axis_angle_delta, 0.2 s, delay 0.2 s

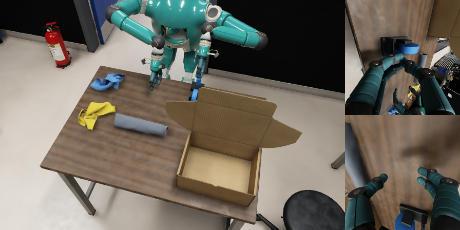R 598 4 75, 36 -1 -93, -93 5 -36, 64, tips 0 -41 145, 12 40 146, -12 40 147. L 522 229 133, 68 0 -73, 73 -1 68, 0, tips 0 3 146, 12 -6 147, -12 -3 146. Base. Camera 1575 344 1184, -58 -14 -80, -25 97 1

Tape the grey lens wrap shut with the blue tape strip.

right position: 0.0 0.0 0.0; gripper: 6.4; thumb: 0.0 0.0 0.0; index: 0.0 0.0 0.0; middle: 0.0 0.1 0.0
left position: 0.3 0.0 1.1; rotation: -0.09 -1.00 -0.03 1.2; thumb: 0.0 -1.4 -0.8; index: 0.0 1.2 -0.6; middle: 0.0 1.0 -0.5
base: 0.0 0.0 0.0
